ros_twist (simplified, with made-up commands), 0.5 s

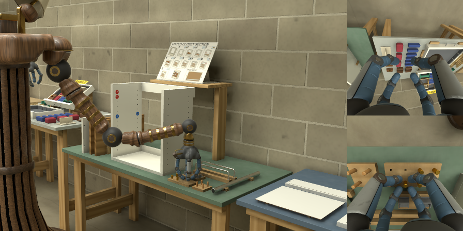R 503 -792 34, 0 0 -100, 79 62 0, 28, tips 0 -23 178, 24 0 179, 0 24 179, -24 -1 179. L 499 599 463, 38 15 -91, -65 74 -15, 49, tips 0 35 179, 35 0 179, 0 -34 179, -35 0 179. Base. Camera -1245 -1973 726, 79 58 -16, 60 -80 2

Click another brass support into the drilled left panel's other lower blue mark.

right_twist: {linear: {x: 0.000, y: 0.000, z: 0.000}, angular: {x: 0.00, y: 0.00, z: 0.00}}
right_gripper: {position: 0.015}
right_thumb: {thumb_x: 0.000, thumb_y: 0.013, thumb_z: 0.002}
right_index: {index_x: -0.017, index_y: 0.000, index_z: 0.002}
right_middle: {middle_x: 0.000, middle_y: -0.017, middle_z: 0.002}
right_ring: {ring_x: 0.016, ring_y: 0.001, ring_z: -0.001}
left_twist: {linear: {x: 0.000, y: 0.000, z: 0.000}, angular: {x: 0.00, y: 0.00, z: 0.00}}
left_gripper: {position: 0.049}
left_thumb: {thumb_x: 0.000, thumb_y: 0.000, thumb_z: 0.000}
left_index: {index_x: 0.000, index_y: 0.000, index_z: 0.000}
left_middle: {middle_x: 0.000, middle_y: 0.000, middle_z: 0.000}
left_ring: {ring_x: 0.000, ring_y: 0.000, ring_z: 0.000}
cmd_vel: {linear: {x: 0.000, y: 0.000}, angular: {z: 0.000}}
